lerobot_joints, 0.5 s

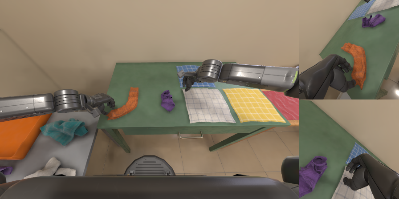R joints 98 52 -108 112 -126 61 -108, 502 -214 967, 0 -1 -100, 100 1 0, 20, tips 15 29 124, 21 64 125, 4 65 125, -13 65 121, -28 67 109. L joints 103 71 -123 132 48 -43 51, 373 221 928, 0 0 -100, -88 48 0, 30, tips 15 -24 125, 21 -69 126, 4 -69 126, -13 -70 122, -27 -72 109. Torso joints 331. Base. Head 0 52. Camera 75 0 1415, 60 0 -80, 0 -100 0
{"right_j1.pos": 98.3, "right_j2.pos": 52.4, "right_j3.pos": -108.4, "right_j4.pos": 111.9, "right_j5.pos": -126.4, "right_j6.pos": 60.7, "right_j7.pos": -108.4, "right_grip.pos": 21, "right_thumb_x.pos": 15.0, "right_thumb_y.pos": 29.5, "right_thumb_z.pos": 124.4, "right_index_x.pos": 21.4, "right_index_y.pos": 64.3, "right_index_z.pos": 125.3, "right_middle_x.pos": 4.2, "right_middle_y.pos": 64.6, "right_middle_z.pos": 125.4, "right_ring_x.pos": -12.7, "right_ring_y.pos": 65.0, "right_ring_z.pos": 121.5, "right_little_x.pos": -27.9, "right_little_y.pos": 66.9, "right_little_z.pos": 108.9, "left_j1.pos": 102.6, "left_j2.pos": 70.8, "left_j3.pos": -123.4, "left_j4.pos": 132.3, "left_j5.pos": 47.5, "left_j6.pos": -42.9, "left_j7.pos": 50.9, "left_grip.pos": 31, "left_thumb_x.pos": 15.1, "left_thumb_y.pos": -24.0, "left_thumb_z.pos": 124.6, "left_index_x.pos": 20.7, "left_index_y.pos": -68.8, "left_index_z.pos": 125.7, "left_middle_x.pos": 4.2, "left_middle_y.pos": -69.3, "left_middle_z.pos": 125.7, "left_ring_x.pos": -12.7, "left_ring_y.pos": -69.9, "left_ring_z.pos": 121.8, "left_little_x.pos": -27.3, "left_little_y.pos": -72.1, "left_little_z.pos": 109.2, "t1.pos": 331.2, "forward.pos": 0.0, "left.pos": 0.0, "turn_left.pos": 0.0, "pan.pos": 0.0, "tilt.pos": 51.9}

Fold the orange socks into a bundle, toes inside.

{"right_j1.pos": 98.3, "right_j2.pos": 52.4, "right_j3.pos": -108.4, "right_j4.pos": 111.9, "right_j5.pos": -126.3, "right_j6.pos": 60.8, "right_j7.pos": -108.4, "right_grip.pos": 21, "right_thumb_x.pos": 15.0, "right_thumb_y.pos": 29.6, "right_thumb_z.pos": 124.4, "right_index_x.pos": 21.4, "right_index_y.pos": 64.3, "right_index_z.pos": 125.2, "right_middle_x.pos": 4.0, "right_middle_y.pos": 64.7, "right_middle_z.pos": 124.8, "right_ring_x.pos": -12.6, "right_ring_y.pos": 65.1, "right_ring_z.pos": 121.5, "right_little_x.pos": -27.8, "right_little_y.pos": 67.0, "right_little_z.pos": 108.8, "left_j1.pos": 100.2, "left_j2.pos": 71.9, "left_j3.pos": -122.5, "left_j4.pos": 126.2, "left_j5.pos": 65.9, "left_j6.pos": -33.3, "left_j7.pos": 18.7, "left_grip.pos": 31, "left_thumb_x.pos": 15.4, "left_thumb_y.pos": -24.3, "left_thumb_z.pos": 124.8, "left_index_x.pos": 20.7, "left_index_y.pos": -69.0, "left_index_z.pos": 125.7, "left_middle_x.pos": 4.1, "left_middle_y.pos": -68.8, "left_middle_z.pos": 125.4, "left_ring_x.pos": -12.7, "left_ring_y.pos": -69.9, "left_ring_z.pos": 121.9, "left_little_x.pos": -27.4, "left_little_y.pos": -71.9, "left_little_z.pos": 109.1, "t1.pos": 330.8, "forward.pos": -0.2, "left.pos": 0.0, "turn_left.pos": 0.0, "pan.pos": -0.1, "tilt.pos": 51.9}
